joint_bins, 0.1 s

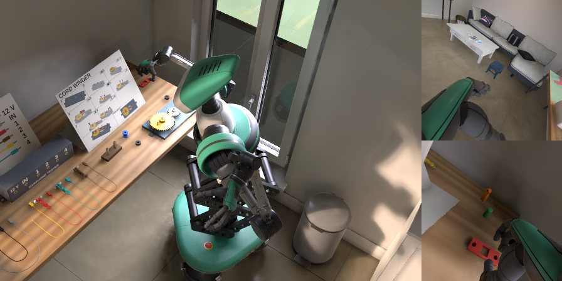R joints -27 34 68 124 52 -78 23, 323 -585 28, 8 6 -100, 74 -67 2, 24, tips 17 20 106, 17 74 107, 6 43 74, -10 40 66, -21 39 60. L joints -25 49 128 141 82 -115 103, 221 502 349, 85 -1 -53, 8 -99 15, 96, tips 15 12 123, 21 -106 124, 4 -106 125, -13 -107 122, -28 -104 102. Torso joints 122. Base. Camera 460 1377 1613, -18 -67 -72, -98 18 8

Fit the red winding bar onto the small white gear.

128 127 125 127 126 131 128 64 128 128 128 128 128 128 128 128 128 128 128 128 128 128 128 128 128 128 128 128 128 128 255 128 128 128 128 128 128 128 128 128 128 128 128 128 128 128 128 128 128 128
